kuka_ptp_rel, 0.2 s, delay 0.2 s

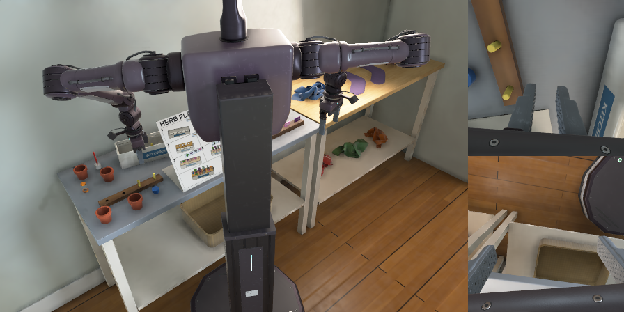R joints 69 100 -91 127 -70 -10 71, 277 -400 198, 0 0 -100, -70 72 0, 110. L joints 71 79 -109 109 -55 -15 41, 336 378 96, 0 0 -100, 96 26 0, 22. Torso joints 869. Base. Camera -922 118 985, 80 -8 -59, -13 -99 -4

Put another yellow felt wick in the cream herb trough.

R: PTP_REL {A1 0.01, A2 -0.16, A3 0.03, A4 -0.12, A5 -0.07, A6 0.02, A7 0.05}
L: PTP_REL {A1 -2.37, A2 3.02, A3 -1.29, A4 1.94, A5 3.56, A6 -1.40, A7 -2.46}
